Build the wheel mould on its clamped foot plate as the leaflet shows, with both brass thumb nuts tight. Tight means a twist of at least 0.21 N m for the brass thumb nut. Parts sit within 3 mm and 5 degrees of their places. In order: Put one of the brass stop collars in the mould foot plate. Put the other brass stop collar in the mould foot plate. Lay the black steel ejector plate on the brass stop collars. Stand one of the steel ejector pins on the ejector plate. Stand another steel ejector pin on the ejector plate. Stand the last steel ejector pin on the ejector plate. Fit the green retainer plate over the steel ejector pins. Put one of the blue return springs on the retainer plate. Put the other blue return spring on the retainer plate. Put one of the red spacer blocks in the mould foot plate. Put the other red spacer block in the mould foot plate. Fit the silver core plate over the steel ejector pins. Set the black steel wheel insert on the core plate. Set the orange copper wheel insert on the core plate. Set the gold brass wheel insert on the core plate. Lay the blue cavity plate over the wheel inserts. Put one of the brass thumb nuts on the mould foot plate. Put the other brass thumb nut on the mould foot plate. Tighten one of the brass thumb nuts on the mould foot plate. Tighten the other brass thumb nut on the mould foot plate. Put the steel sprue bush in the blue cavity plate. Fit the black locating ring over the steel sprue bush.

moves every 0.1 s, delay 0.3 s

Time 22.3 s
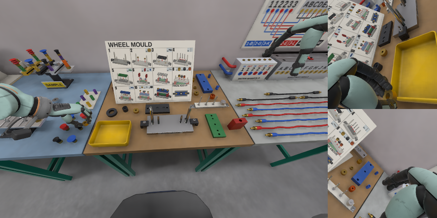C550 R577535320500600500492500600081t513490603i518589604m503590605e627520248 L424590304500600500428500430013t513474604i520449605m505449606e369528228 E495539

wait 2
L512490501500498500500
L526482503500496500500
L538480506500494500500t501488496m500507496
L546480507500493500500t501486496i498506498m500508496
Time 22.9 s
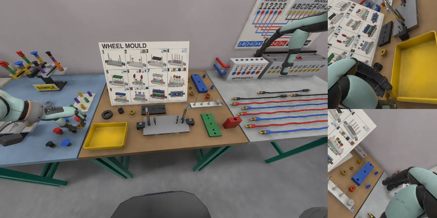C550 R575535321500600500490500600081t513490603i518589604m503590605e627520251 L423590302500600500430500429013t513474604i520449605m505449606e369528225 E494539

L550481508501493500500t501485495i498507498m500509496
L551483508501493499500t501484495
L551483507500493499500
L550483507500493499500e528495552
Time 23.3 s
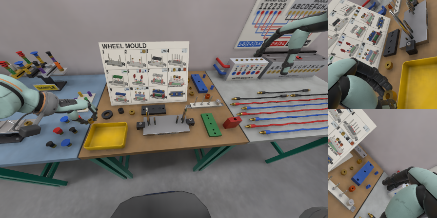C550 R575535321500600500490500600081t513490603i518589604m503590605e627520251 L438582305499600500436499423012t513474604i520449605m506449605e371530236 E494539

L550484507501493499500
L551484507501493499500
L551484508500493499500
L550485507500493500500
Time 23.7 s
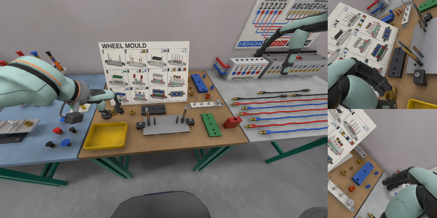C550 R575535321500600500490500600081t513490603i518589604m503590605e627520251 L460575308499600500444499417012t513474604i519449605m506449605e380531259 E494539

L550487507501493500500
L551490507501493499500
L549496507500493499500
L545503507500493499500
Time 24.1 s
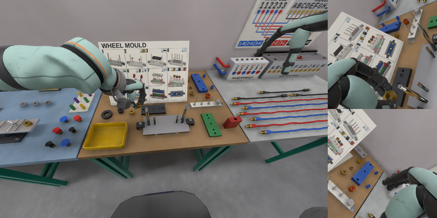C550 R575535321500600500490500600081t513490603i518589604m503590605e627520251 L483569312499600500454499411012t512474604i519449605m506449605e399524277 E494539

L539511506501494499500
L532520505501495499500
L524530504500494498500
L517536502500494498500
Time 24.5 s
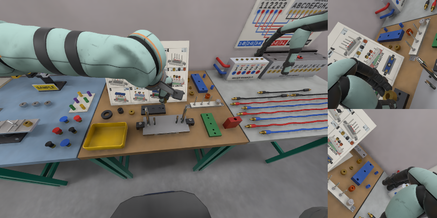C550 R575535321500600500490500600081t513490603i518589604m503590605e627520251 L505568316499600500464499407012t512474604i519449605m506449605e422519288 E494539

L509535501501495499500
L502530500500497499500
L499517499500498499500t501486496i499506498m499508497
Lt501489497i500504499m499507497
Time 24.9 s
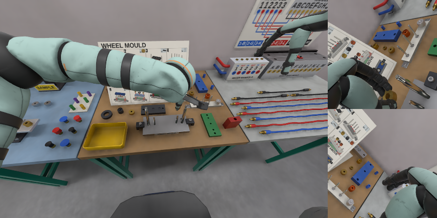C550 R575535321500600500490500600081t513490603i518589604m503590605e626520251 L517580318499600500472500404012t512474604i519449605m506449605e436524292 E494539

L499499498
hold
hold
hold
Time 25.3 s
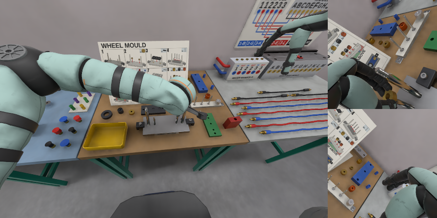C550 R575535321500600500490500600081t513490603i518589604m503590605e627520251 L518589318500600500475500403013t512474604i520449605m506449605e438529293 E494539

L498499499
hold
hold
hold
L498502498501500500500
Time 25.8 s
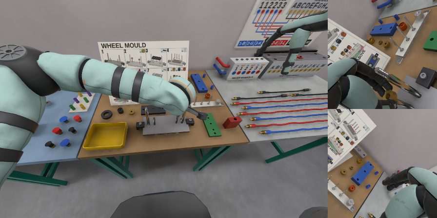C550 R575535321500600500490500600081t513490603i518589604m503590605e626520251 L518589318500600500475500403013t513474604i520449605m506449605e438529293 E494539

L497505498501500499500
L498506498
L499507499
L499511499
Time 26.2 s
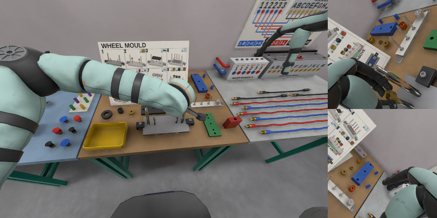C550 R575535321500600500490500600081t513490603i518589604m503590605e626520251 L517590318501600501475501403013t513474604i520449605m506449605e437530294 E494539

L499515499
L499519499
L499519499
L499516499
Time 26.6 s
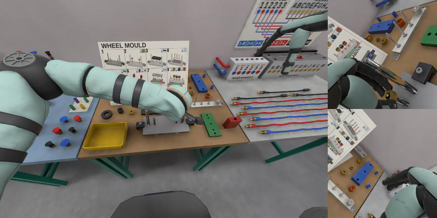C550 R575535321500600500490500600081t513490603i518589604m503590605e626520251 L517596318501600501475501403013t513474604i520449605m506449605e438534294 E494539

L499512498
L499509498
L499506499
L499502499501500500500t501488496i498506498
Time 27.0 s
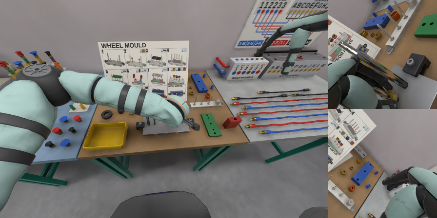C550 R575535321500600500490500600081t513490603i518589604m503590605e626520251 L517603318501600501475501403013t513474604i520449605m506449605e438539295 E494539

hold
Lt501489497i499505498
hold
hold
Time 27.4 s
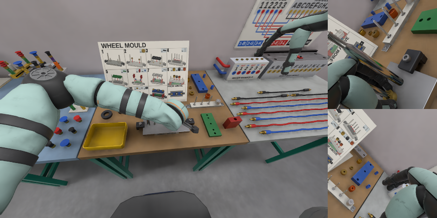C550 R575535321500600500490500600081t513490603i518589604m503590605e627520251 L517606318501600502475502403013t513474604i520449605m506449605e439541295 E494539

hold
Ri501500500m501500500
Ri502500500
Rm502500500
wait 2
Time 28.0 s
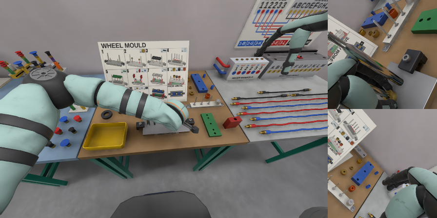C550 R575535321500600500490500600081t513490603i519589604m504590605e626520251 L517606318501600502475502403013t513474604i520449605m506449605e439541295 E494539

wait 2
Lt501491498i499503499m499505498
Lt500497499i500501499m500502499
Lt500501500i500499500m500499500
Lt500501500i500499500
Lt500502500i500498500m500498500
Lt500502500i500498500m500498500
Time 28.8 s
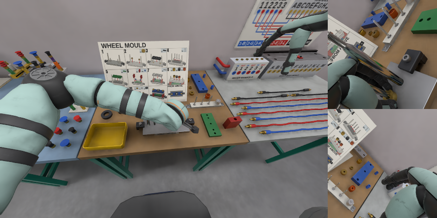C550 R575535321500600500490500600081t513490603i520589604m505590605e626520251 L517606318501600502475502403014t513475605i520449605m506448605e439541295 E494539

Lt500506500i500494500m500493500
Li500493500m500493500
Lt500504500
hold
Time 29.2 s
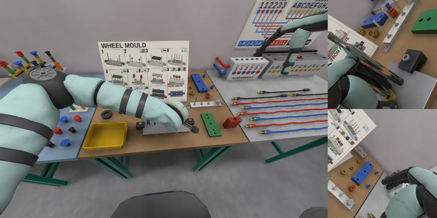C550 R575535321500600500490500600081t513490603i520589604m505590605e626520251 L517606318501600502475502403018t513477605i520446605m506446606e439541295 E494539

hold
hold
R498500500t500502501i500494501m500497500 L499496499
R494509510500499500500t500508501i500489501m500492500 L498483499
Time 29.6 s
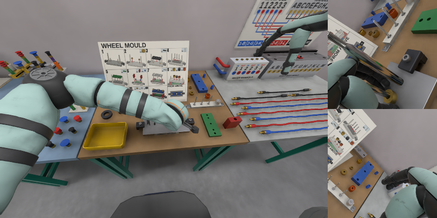C550 R575535321500600500490500600081t513490603i520589604m505590605e626520251 L517606318501600502475502403029t513482605i520440605m506439606e439541295 E494539

R489519521500498500500t500512501i500486501m500488500 L497468498500499500500
R485526529500498500500t500512501i500488500m500488500 L492457498500497500500
R483531534501498500500i500489500m500488500 L485452498500496500500
R482533536501497500500t500506499i500489500m500488500 L477455496499496500500
R481533536501497500500t500503498i500490500m500488500 L469460494499496500500
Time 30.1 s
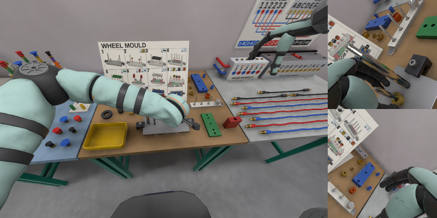C550 R572539326500600499489501599073t513495604i520579605m505583605e626521255 L517599318501600502476502403030t513482605i520440605m506439606e438536295 E494539

R481533536501497500500t500507499i500495500m500493500 L462467493500496501500
R482533536501497500500t500510500i500497500m500495500 L456473493500496501500
R483533536501498500500t500504500i500497500 L451479493499495500500
R482533536502498500500t501516498i499490498m500491498 L449484492499495501500
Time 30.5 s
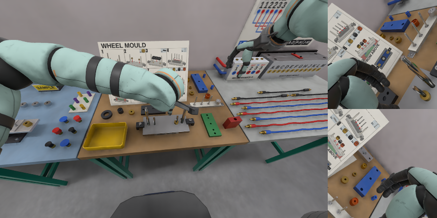C550 R564556344500600499484501599047t513506605i520564606m505566605e619528272 L505578316501600502482502402030t513482605i520440605m506439606e424520288 E494539

R482533535502497500500t500502500i500499500m500498500 L448489492499496501500
R483534535501497500500t500507499i500498499m500496499e475521527 L448492492499496501500
R483534536501497500500t499498501i501505501m500503501 L447493491499496501500
R483533535502497500500 L447493491499495501500
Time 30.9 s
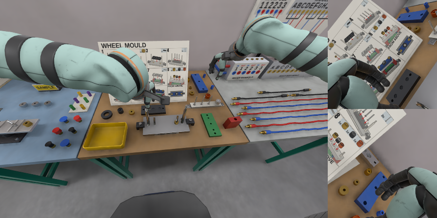C550 R558569358500600499481501598035t513514604i519560605m505562605e613535282 L487571313501600502488502401030t513482605i520440605m506439606e410516281 E494539

R483536534502498500500 L447494492499495501500
R484535532502498500500t500499500 L447494492499496501500
R488531524502498500500 L447494492499496501500
R493525515 L448493492500495500500
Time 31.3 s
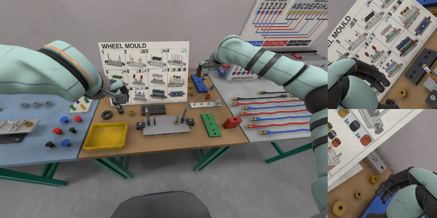C550 R551585375500600499476501597031t513517605i520561605m505561605e602545293 L464568310501600501495501400030t513482605i520440605m506439606e391517266 E494539

R497513507501499500500 L448493491500495500500
R499503501 L448493491499496501500
L449493492499496501500
L451494492500496501500
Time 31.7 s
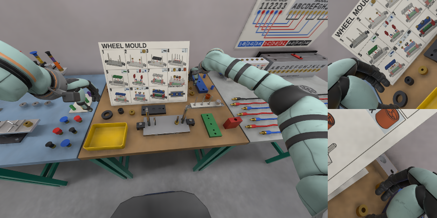C550 R546600386500600499473501596033t513517605i520562606m505562605e589554300 L439565307501600501502501400030t513482605i520440605m506439606e374520239 E494539

L458495494500496501500
L469495495499497501500
L484496497
hold
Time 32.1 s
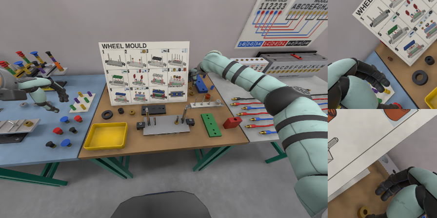C550 R545601387500600500473500596033t513517605i520562606m505562605e589554300 L416563304501600501508500400030t513482605i520440605m506439606e371522220 E494539

hold
L501499499
R501500499
R502509499
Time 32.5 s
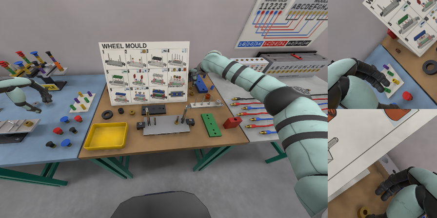C550 R545601387500600500473500596033t513517605i520562606m505562605e589554300 L410562303500600500510499400030t513482605i520440605m506439606e371523217 E494539

R503518499
R503519499 L501498499
R502516499
R501508499
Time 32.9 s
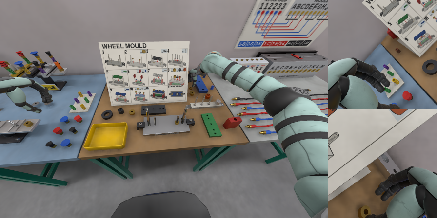C550 R546603387500600500473500596033t513517605i520562606m505562605e589555300 L410563303500600500510500400030t513482605i520440605m506439606e371523217 E494539

R500501499
hold
Rt500504500i500496500m500497500
Rt500506500i500494500m500495500
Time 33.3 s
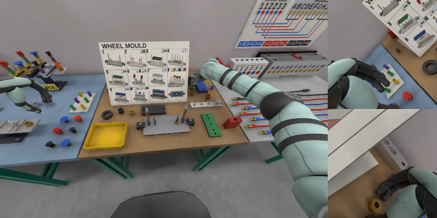C550 R546610387500600500473500596033t513517605i520562606m505562605e588559300 L410562303500600499510499400030t513482605i520440605m506439606e371523217 E494539

Rm500495500
Rt500505500i500494500m500495500
Rt500505500i500494500m500495500
R501498498i500494500m500495500
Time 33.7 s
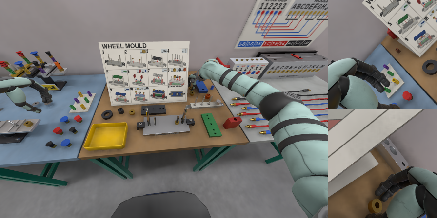C550 R546610387500600500473500596028t513519605i520559606m505560605e589559300 L410563303500600500510500400030t513482605i520440605m506439606e371523217 E494539

Rt500505500i500494500m500495500
Rt500500499i500499500m500495500
Rt500502499i500497499m500499499
Rt501508498i499495498m500497498
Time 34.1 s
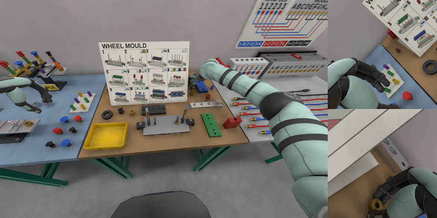C550 R546610387500600500473500596016t513525605i520553606m505554605e589559300 L410563303500600500510500400030t513482605i520440605m506439606e371523217 E494539

Rt501515496i499493497m500496497
Rt501514496i499494498
R500496498
R501487493i498494498m499495498
